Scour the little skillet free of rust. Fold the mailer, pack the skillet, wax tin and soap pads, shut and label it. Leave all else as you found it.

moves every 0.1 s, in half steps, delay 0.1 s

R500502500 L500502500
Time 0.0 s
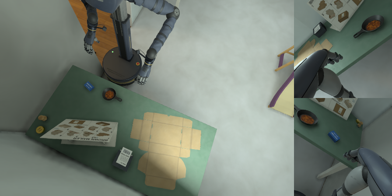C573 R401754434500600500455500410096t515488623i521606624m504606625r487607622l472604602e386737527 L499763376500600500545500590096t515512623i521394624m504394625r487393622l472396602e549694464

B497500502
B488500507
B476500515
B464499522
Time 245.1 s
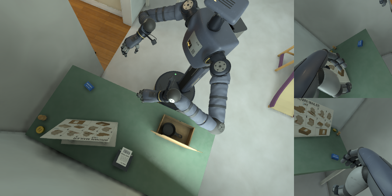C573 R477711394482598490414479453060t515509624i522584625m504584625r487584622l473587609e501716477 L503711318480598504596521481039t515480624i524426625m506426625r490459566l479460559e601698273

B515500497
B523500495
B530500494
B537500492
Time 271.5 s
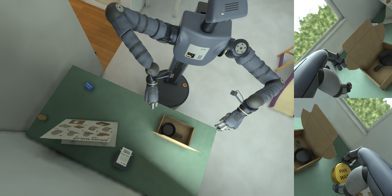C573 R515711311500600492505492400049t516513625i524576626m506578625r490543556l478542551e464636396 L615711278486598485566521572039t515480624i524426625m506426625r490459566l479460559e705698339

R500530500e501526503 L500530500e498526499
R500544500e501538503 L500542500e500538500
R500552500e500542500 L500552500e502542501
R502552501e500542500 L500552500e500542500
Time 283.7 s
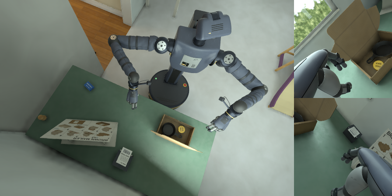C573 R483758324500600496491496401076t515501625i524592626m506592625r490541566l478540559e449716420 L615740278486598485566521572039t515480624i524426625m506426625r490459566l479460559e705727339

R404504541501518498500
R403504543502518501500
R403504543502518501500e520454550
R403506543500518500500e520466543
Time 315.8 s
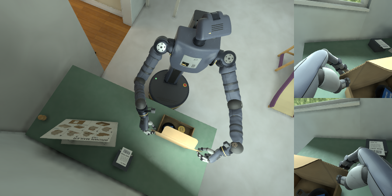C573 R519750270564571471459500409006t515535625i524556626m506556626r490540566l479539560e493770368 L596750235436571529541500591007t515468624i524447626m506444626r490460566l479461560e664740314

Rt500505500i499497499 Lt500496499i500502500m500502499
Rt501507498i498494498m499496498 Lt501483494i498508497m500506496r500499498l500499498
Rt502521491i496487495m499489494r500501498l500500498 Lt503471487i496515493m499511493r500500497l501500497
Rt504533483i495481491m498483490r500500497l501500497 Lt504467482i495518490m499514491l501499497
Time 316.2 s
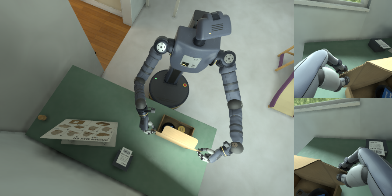C573 R519750270564571471459500409000t515538625i524553626m506553626r490540566l479539560e493770368 L596750235436571529541500591000t515464624i524449626m506449624r490460566l479461559e664740315

R502502501500502500500t505536480i494480490m498482489 L502500501500496500500t504468483r500500497l501499497
R504502505498514499500t505536480i495480490m497482489r500500497l501501497 L504500505500484500500t504467483i493518491m499514492r500500497
R505502510498528499500r500500497 L506502509501470503500i495519491r500500497l500500498
R507502511498536499500l500500498 L507502511500464504500i495519491r500500497l500500498
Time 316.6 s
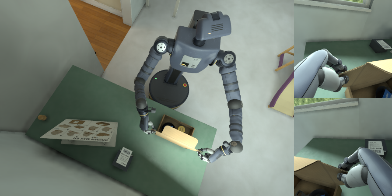C573 R519750270563570468455500411000t515539624i525550626m507551625r490540563l479539557e494771369 L596750235434571526536500593000t515462623i523450625m505450624r490460562l479460555e666741316

R507502511498538496500r500500497l500500498 L506502513501464503500
R508502510498536496500 L503502511502464504500t505467483m497515491r500499497l500499498
R506502509497536498500t506535481i494481491m497480488r500501497l500501498 L503502511501464506500
R508502510497536498500 L501502513500464504500
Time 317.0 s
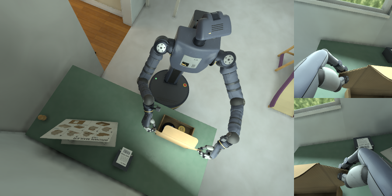C573 R520750272553569450432500426000t514540624i524550626m507552626r490540559l479540554e500775371 L597750237428569507510500600000t514462623i524452625m507449624r491460559l479460553e675746322

R510502511498538496500e522508495 L500502514500464504500t506467483i494517491m497516490r499499498l500499498
R513504513498538496500m497479487r499501498l500501498e508502495 L501504517501464506500
R517504515495536497500e503498495 L501504522500464507500
R518504516492534497500e505498492 L499504525497464508500m497518489r500498499
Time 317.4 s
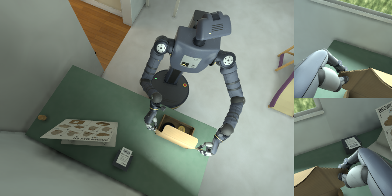C573 R521750273539566436414500448000t513540624i525549625m507553626r490541557l478541552e505778371 L597750239427567487483500598000t514462623i524452625m507449625r490459556l478458551e678750326

R521506515492536497500t508534481i494483492m497478486r500502499e507496488 L497506527497464508500
R524506515493536496500e513494482 L495506527499464509500
R527506514493534496500e527498484 L494506529498466511500
R537510516489530498500e541508490 L487510539495472511500t508468483
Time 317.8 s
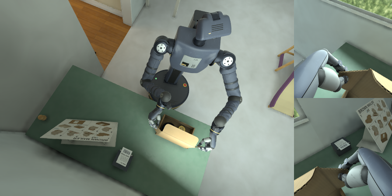C573 R524750277521562424404499473000t513540624i523550626m507553626r490543556l478542551e506778370 L598751244430562465457501590000t514462623i524452625m507448625r490457556l478458551e677757330

R551514520487524499500i495481491e549514497 L481512549494476513500
R557516514488520497500e550512496 L470514552494480513500
R556514504488516497500 L464514546494482510500
R553514498489512498500t506536480m498483489 L462514538495486508500t506467483i493520490m498514491
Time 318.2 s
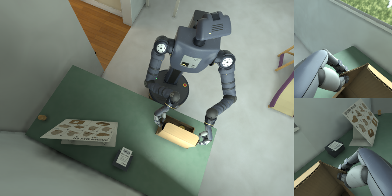C573 R532752280505554416400500493000t516539624i524551626m506550625r490543556l478542551e516780369 L595752252433554449440500580000t516463623i524450625m506451623r490457556l478458551e673765335

R553518495490506501500 L462518535495492508500
R547528504487500501500t503536480i493478489m498482489 L472528537493500512500t502466482i493521490e493524526
R540538515484492499500 L486538538490506515500
R537544521482488498500 L493544538489510517500
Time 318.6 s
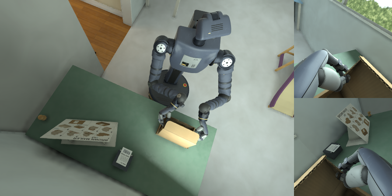C573 R538754282494545411400499506000t519540624i525555627m506553626r490543556l478542551e523782370 L592754258437546437430502572000t519462623i525445627m507448625r490457556l478458551e668772339

R535544519482488498500 L492544535492512516500
R530534509 L488534523496512510500
R523522498
hold
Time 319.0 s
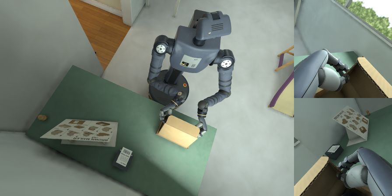C573 R541759287494532406400499506000t518541623i525557627m506555627r490543556l478542551e521786379 L594759264433533434430502572001t518461623i526444627m507446626r490457556l478458551e673777350

hold
R516530501501484498500e479504515 L488526509503514502500
R514544508497480498500e465508533 L497542512501518506500
R513552513497478498500e464510543 L501550513500520507500
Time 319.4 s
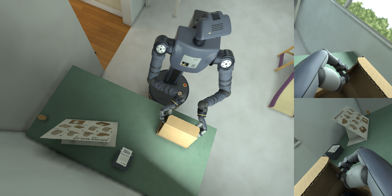C573 R542760288495531405400499505000t518541623i525557627m506555627r490543556l478542551e520786380 L595760264432532434431502572001t518461623i526444627m507446626r490457556l478458551e674777352

R510554511498480496500e464508543 L503552511500520507500
R507556511498480496500 L505552508500518504500
R505552510499482497500 L505550508500518504500
R504540505501486498500 L499538506
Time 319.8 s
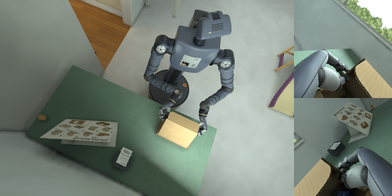C573 R542767292503523403400499497001t516540623i525556627m507556627r490543556l478542551e513788390 L598768267425525439437501578001t516461623i526445627m507446626r490457556l478458551e681777361

Lt506467483i492523490m497520488
hold
hold
Rt504530486i493477491m498479489 L493514500t503482493i497511496m498511495
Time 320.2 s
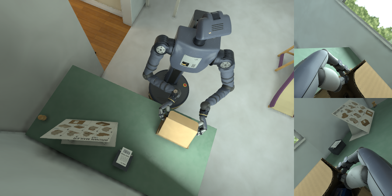C573 R543770294505521402400499494001t516540623i525556627m506556628r490543556l478542551e511789392 L599770268423522441440501580001t515462623i525446627m507446626r490457556l478458551e683778363

Rt503527489i494479492m498481490 L496512500504504498500t500499500i501500500m499500500
Rt503524490i494481493m498482491 L496510500t500501500i501498500m500498500
Rt502523491i494483494m498484492 L496508500503504499500t500503500i500496501m501497500
Rt501522491i497485494m496485492 L499504497t500503499i500495500m501496499e508492491
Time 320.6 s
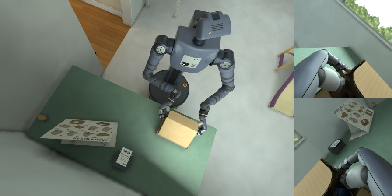C573 R542771294506522403400499494002t518538624i524555627m510555627r490543556l478542551e511789393 L599771268422523441440501580005t515464624i526443627m507444626r490457556l478458551e683778364

Rt499521492i497486495 L502504497501500498500t500508500i499492499m500491500r500501502l500501501e507492493
L504502498500498500500t500516501i498485497m500484499r500503503l500502505e503496495
Rt499520493i495486495m498487494 L506502501500498500500t500523501i497473493m499479499r500502506l500501504
Rm499489495 L517500518t500525500i498475497m499477499r500501504l501502504
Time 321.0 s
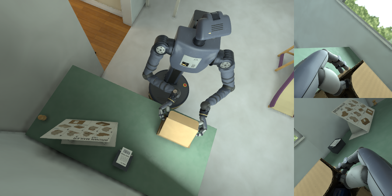C573 R543771293507523403400500493001t518538624i527554627m506554627r490543556l478542551e511789393 L599770268422522441440501580028t515475624i525432626m507432625r490459558l478460553e684777363

Rt499519493 L532496532t500516500i499485500l501501504
Ri495487496 L550488526t500507500i500496502m500492500r500500502l501501504
L564480507r500500502e563452513
L570474487501502498500r500500502l500500502e569434498
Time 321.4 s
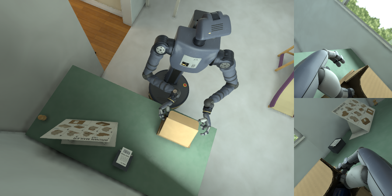C573 R543771293507523403400500492001t518538624i525554627m506554627r490543556l478542551e510789393 L608768273423523441439501580067t515494624i523412625m506413625r490459562l479461558e691774368

Ri497488496m500490495 L567468476500506496500r500500502e567424487
R501510498 L542468479502514489500r500500502e562416473
L515470488504522482500r500500502
L500470493505526477500
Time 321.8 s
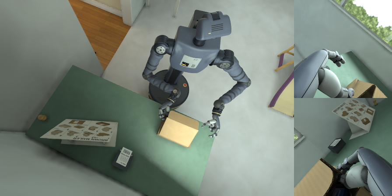C573 R543771293507523403400500492001t518538624i525554627m507554627r490543556l478542551e510789393 L619761270420528447446503584066t515494624i524412625m507413625r490459565l478461559e705759366

L496472495505528477500
L496474495505528477500
L496474495504528474500
L494472494504528474500
